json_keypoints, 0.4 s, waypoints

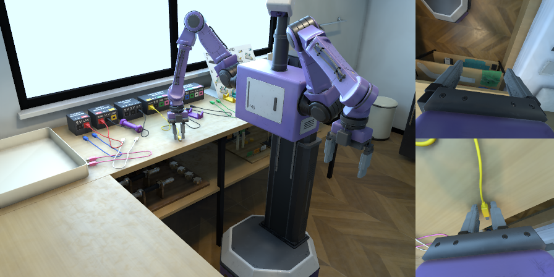R 277 -392 17, 9 19 -98, -90 44 0, 28. L 329 486 278, 0 0 -100, 0 100 0, 94. Base. Camera 1193 913 801, -58 -68 -45, -77 64 0
{"right": {"points": [266.0, -415.3, 133.9, 298.7, -402.9, 16.6, 255.6, -381.7, 16.7]}, "left": {"points": [329.1, 485.7, 397.7, 329.2, 542.7, 277.7, 329.2, 428.7, 277.7]}, "base": [0.0, 0.0, 0.000]}

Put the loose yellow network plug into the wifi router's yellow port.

{"right": {"points": [266.0, -414.9, 134.2, 286.2, -396.5, 16.9, 268.2, -387.7, 16.9]}, "left": {"points": [329.0, 486.0, 397.5, 329.1, 543.1, 277.5, 329.0, 429.1, 277.4]}}
